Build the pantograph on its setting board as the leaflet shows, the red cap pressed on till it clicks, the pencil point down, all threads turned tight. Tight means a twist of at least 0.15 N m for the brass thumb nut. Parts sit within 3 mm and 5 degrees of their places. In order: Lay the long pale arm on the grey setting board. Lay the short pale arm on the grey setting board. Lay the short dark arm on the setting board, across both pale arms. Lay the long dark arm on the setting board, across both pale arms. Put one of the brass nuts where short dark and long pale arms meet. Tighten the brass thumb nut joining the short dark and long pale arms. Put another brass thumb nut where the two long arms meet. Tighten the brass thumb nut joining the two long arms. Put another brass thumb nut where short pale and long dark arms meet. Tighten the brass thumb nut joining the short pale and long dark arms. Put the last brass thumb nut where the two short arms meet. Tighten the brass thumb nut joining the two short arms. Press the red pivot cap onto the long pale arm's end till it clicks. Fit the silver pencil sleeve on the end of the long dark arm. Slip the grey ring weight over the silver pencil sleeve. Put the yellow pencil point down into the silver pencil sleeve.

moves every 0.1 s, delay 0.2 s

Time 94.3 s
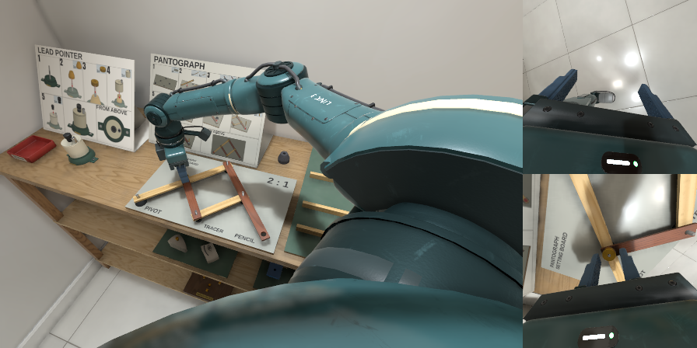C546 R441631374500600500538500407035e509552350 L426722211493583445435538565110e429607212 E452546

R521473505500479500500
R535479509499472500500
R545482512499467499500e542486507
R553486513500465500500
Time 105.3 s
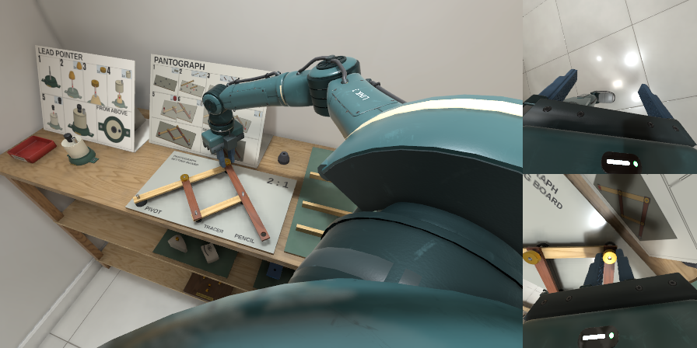C546 R471635391500600500582500558023e531552354 L426722212493583445434538565110e429608212 E452546

R500501500500555500500
R500501500500555500500e500499500
R500501500500555500500
R500501500500554500500
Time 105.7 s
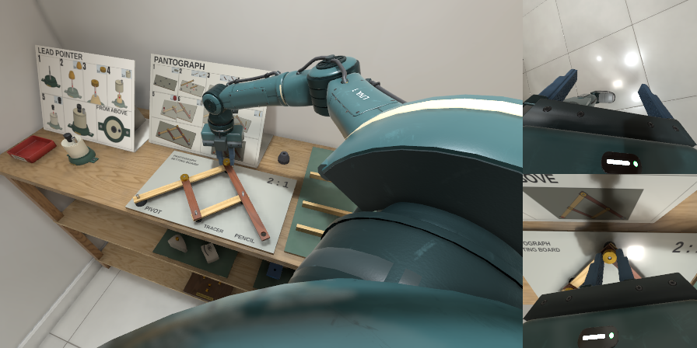C546 R471635391500600500599500483023e531552354 L426722212493583445435538565110e429607212 E452546

R500501500500553500500
R500501500500550500500e499499500
R500501500500543500500
R500501500500535500500
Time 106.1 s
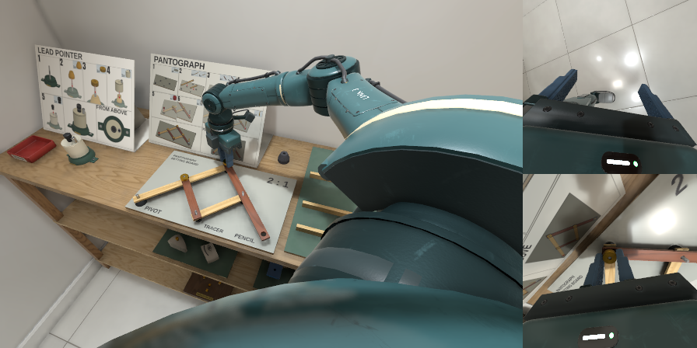C546 R471635391500600500552500415023e530552354 L426722211493583445435538565110e429607212 E452546

R500501500500526500500
R500501500500515500500
hold
hold
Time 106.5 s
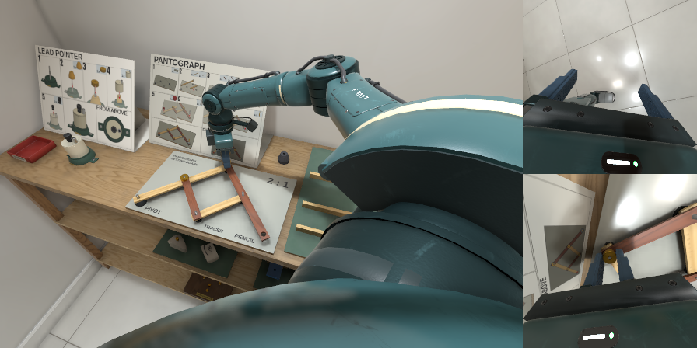C546 R471635391500600500516500401023e530552354 L426722211493583445435538565110e429607212 E452546

hold
R500501500500499500510
hold
hold
hold
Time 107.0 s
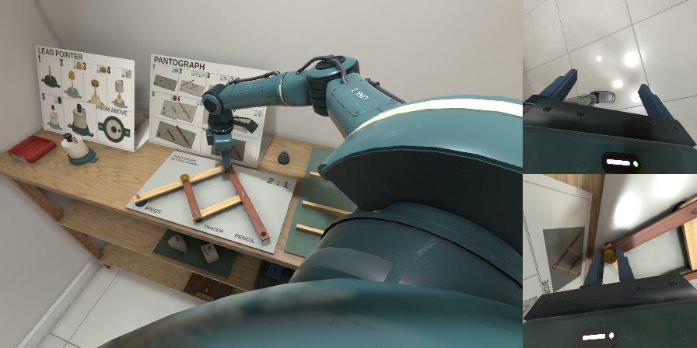C546 R471635391500600500515500401031e530552354 L426722211493583445435538565110e429607212 E452546

R500499500500494500500
R500499500500484500500
R500500500500472500500
R500500500500462500500e500498500
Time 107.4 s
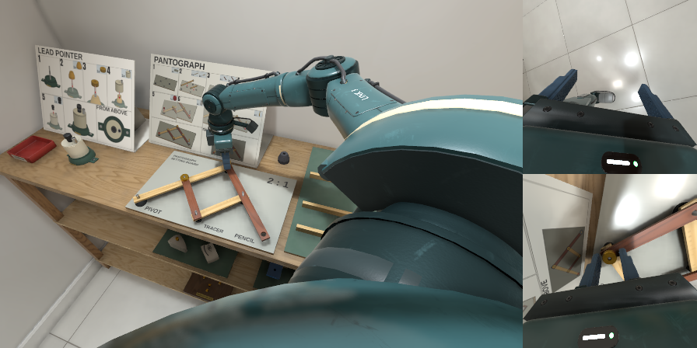C546 R471635391500600500521500402033e530552354 L426722211493583445435538565110e429607212 E452546

R500500500500454500500
R499499500500448500500
R500500500500446500500
R500500500500446500500e501498500
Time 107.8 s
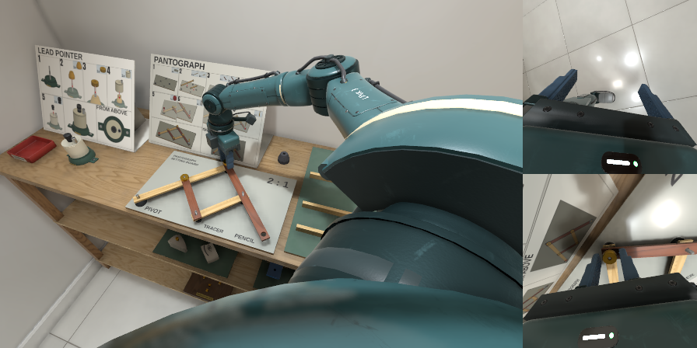C546 R471635391500600500571500429033e530552354 L426722211493583445435538565110e429607212 E452546

R501500500500446500500
R500500500500445500500
R501501500500446500500
R501500500500445500500e499498501
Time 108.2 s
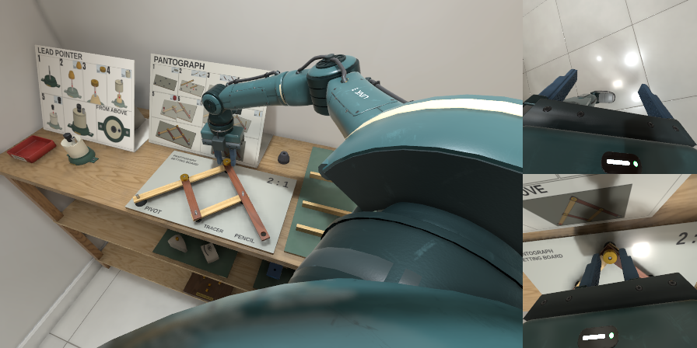C546 R471635391500600500600500499033e531552354 L426722211493583445435538565110e429607212 E452546

R501500500500445500500
R499499500500446500500
R500501500500445500500
R500500501500446500500e499499500
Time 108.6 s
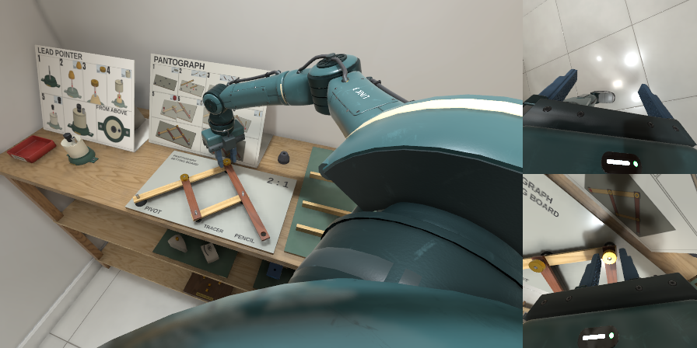C546 R471635391500600500571500570033e531552354 L426722211493583445435538565110e429607212 E452546

R501500501500446500500
R500499500500445500500
R500501500500446499500
R499500501500446500500e498499500
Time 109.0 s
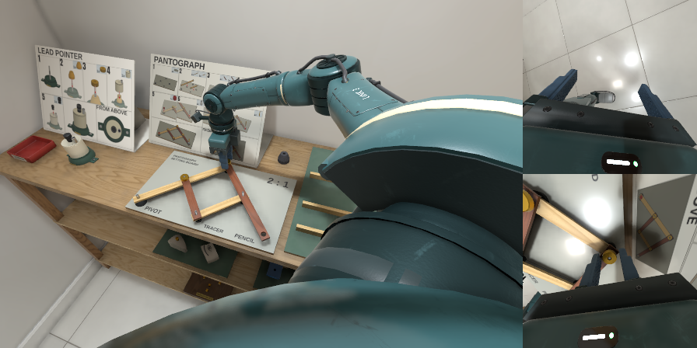C546 R471635391500600500501500600033e531552354 L426722211493583445435538565110e429607212 E452546

R499500500500445500500
R500499500500445500500
R500500500500445500500
R500500501500446500500e499498500
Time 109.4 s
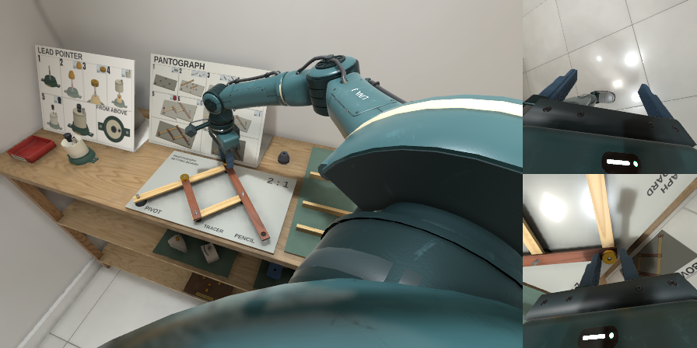C546 R471635391500600500431500572033e530552354 L426722211493583445435538565110e429607212 E452546

R500500500500446500500
R499500500500446501500
R500501500500448500500
R500500500500453500500e500498500
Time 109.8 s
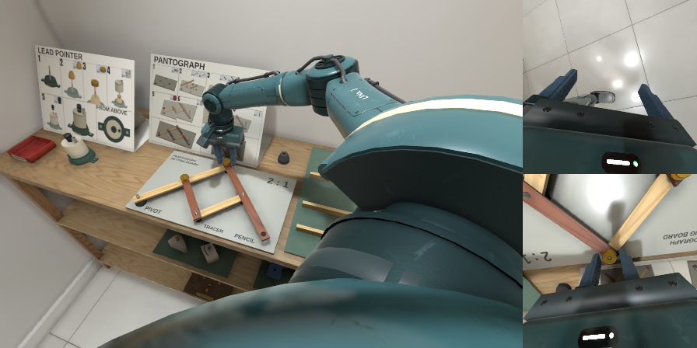C546 R471635391500600500400500503033e530553354 L426722211493583445435538565110e429607212 E452546

R500500500500461500500
R500499500500469500500
R500500500500479500500
hold
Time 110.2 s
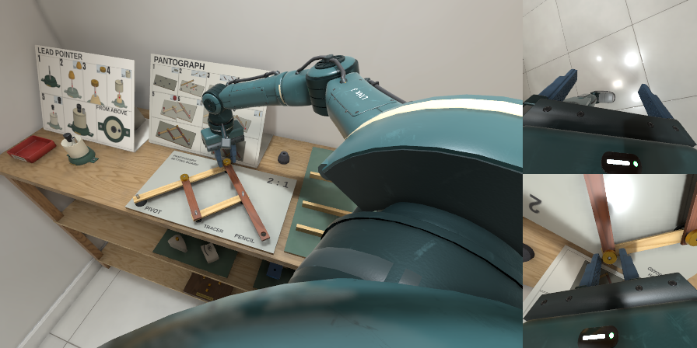C546 R471635391500600500417500444033e530552354 L426722211493583445435538565110e429607212 E452546

hold
hold
R500500500500500500467
hold
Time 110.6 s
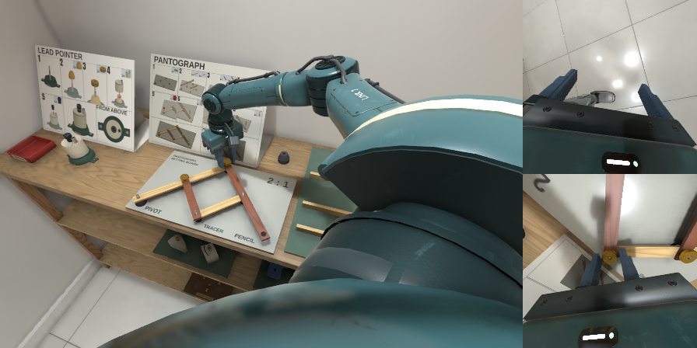C546 R471635391500600500426500433033e530552354 L426722211493583445435538565110e429607212 E452546

hold
hold
R500500500500506500500
R500500500500516500500
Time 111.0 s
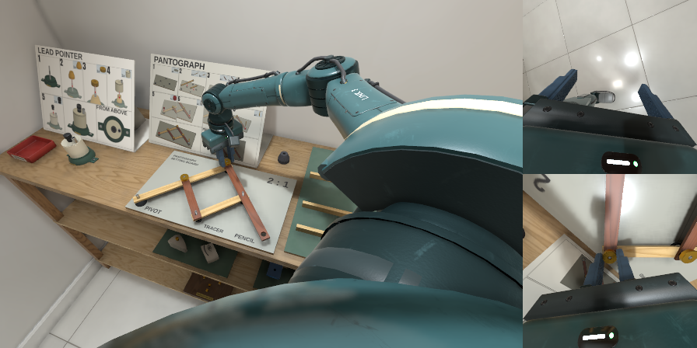C546 R471635391500600500426500433024e530552354 L426722211493583445435538565110e429607212 E452546

R500500500500528500500
R500500500500539500500
R500500500500546500500e500498500
R500500500500551500500
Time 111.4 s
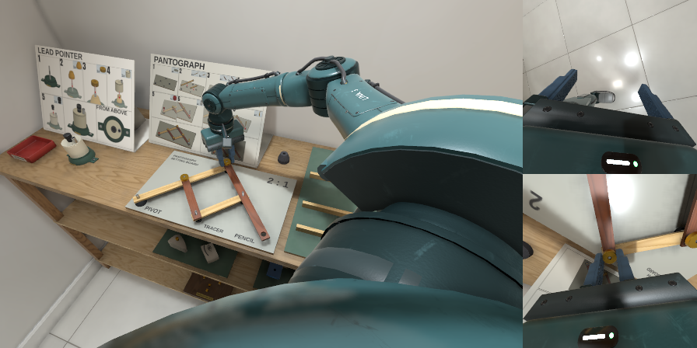C546 R471635391500600500407500464024e530553354 L426722211493583445435538565110e429607212 E452546

R500500500500554500500
R500500500500555500500e500499500
R500500499500554500500
R500500499500555500500
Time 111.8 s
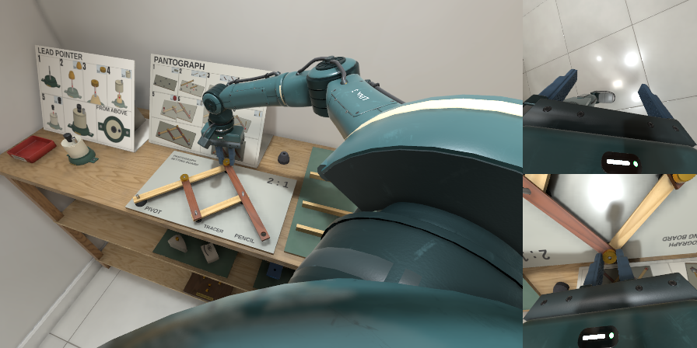C546 R471635391500600500404500528024e530553354 L426722211493583445435538565110e429607212 E452546

R500500499500555500500
R500500500500555500500e501498500
R500500500500554500500
R500500500500554500500
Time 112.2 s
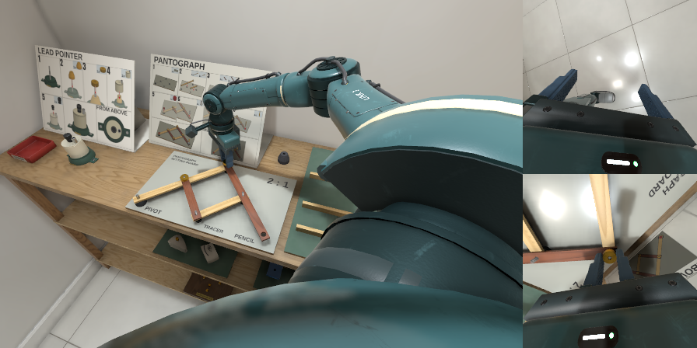C546 R471635391500600500452500588024e531553354 L426722211493583445434538565110e429607212 E452546

R500501499500555500500
R500500499500555500500e498498501
R500500499500555500500
R500500500500555500500
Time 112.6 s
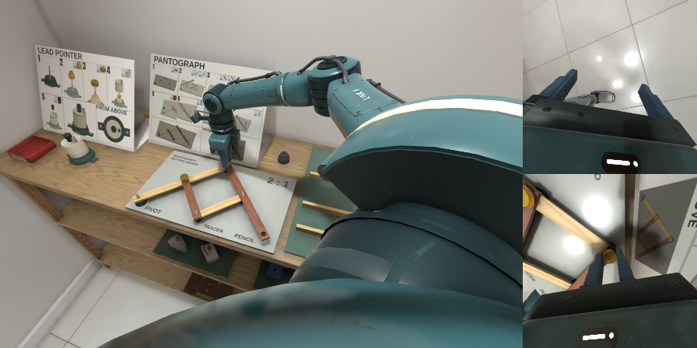C546 R471635391500600500527500596024e531552354 L426722211493583445435538565110e428607212 E452546

R500501500500554500500
R500500500500554500500
R499500500500555500500e499498500
R499500500500555500500
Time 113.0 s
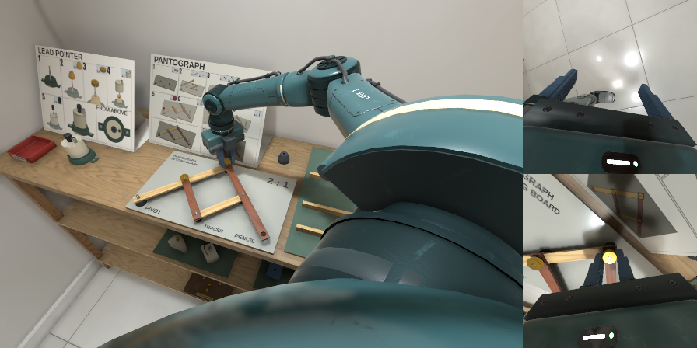C546 R471635391500600500591500541024e531553354 L426722211493583445435538565110e429607212 E452546

R500500500500554500500
R500500500500554500500
R500500500500554500500e498498501
R500500501500555500500
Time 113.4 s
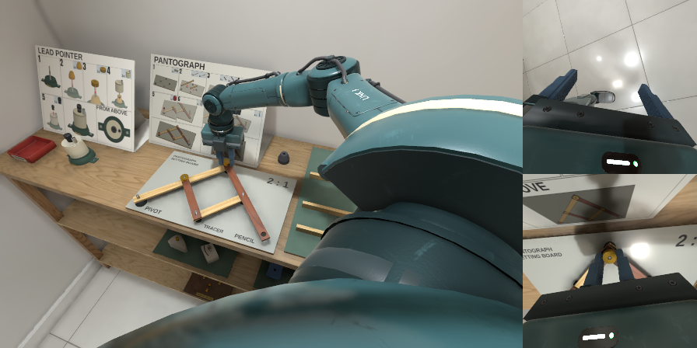C546 R471635391500600500594500465024e531553354 L426722211493583445434538565110e429607212 E452546

R500500501500552500500
R500500500500547500500
R500500500500539500500
R500500500500531500500
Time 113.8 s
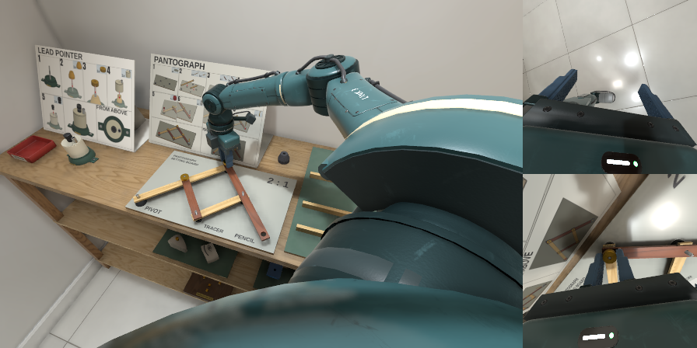C546 R471635391500600500546500411024e530552354 L426722211493583445435538565110e429607212 E452546

R500500500500520500500
R500500500500509500500
hold
hold
